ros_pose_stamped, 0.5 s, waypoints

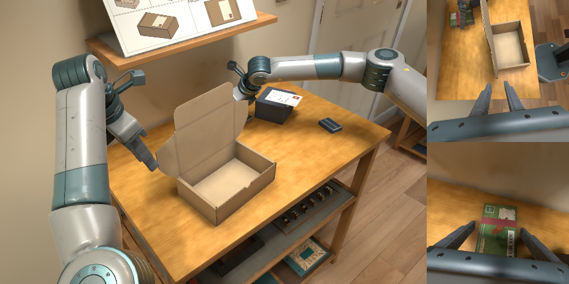R 862 -296 17, 53 -4 -85, -7 -100 0, 128. L 721 158 181, -2 -34 -94, -100 8 -1, 36. Base. Camera 224 455 668, 54 -57 -62, -74 -67 -3
right_pose: {position: {x: 0.8617, y: -0.2957, z: 0.0167}, orientation: {x: 0.960, y: -0.033, z: 0.277, w: 0.011}}
right_gripper: {position: 0.1280}
left_pose: {position: {x: 0.7206, y: 0.1582, z: 0.1812}, orientation: {x: 0.668, y: -0.724, z: 0.120, w: 0.126}}
left_gripper: {position: 0.0360}
base: {forward: 0.0000, left: 0.0000, turn_left: 0.000}

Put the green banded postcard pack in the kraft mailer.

right_pose: {position: {x: 0.8622, y: -0.2958, z: 0.0143}, orientation: {x: 0.960, y: -0.033, z: 0.277, w: 0.010}}
right_gripper: {position: 0.0896}
left_pose: {position: {x: 0.7208, y: 0.1580, z: 0.1809}, orientation: {x: 0.668, y: -0.724, z: 0.120, w: 0.126}}
base: {forward: 0.0001, left: 0.0000, turn_left: 0.000}
